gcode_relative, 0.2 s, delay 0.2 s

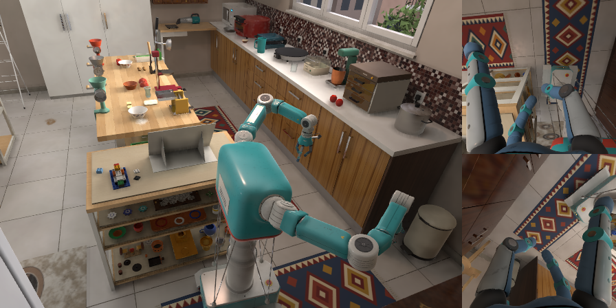R 484 -393 199, 0 1 -100, -7 100 1, 18, tips 0 -15 123, 95 0 110, 0 15 123, -96 0 108. L 426 268 200, 1 1 -100, 73 -69 0, 15, tips 0 14 123, 95 0 110, 0 -14 123, -96 0 109. Base. Camera -401 -1067 1202, 23 79 -56, 97 -25 4

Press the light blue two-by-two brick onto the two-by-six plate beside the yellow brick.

T1 G91 G1 X1.3 Y-0.2 Z-0.7
T2 G91 G1 X1.3 Y-0.2 Z-0.5 A0.0 B0.0 C0.0 S15.6
M100 (base) -11.8 -3.0 2.7
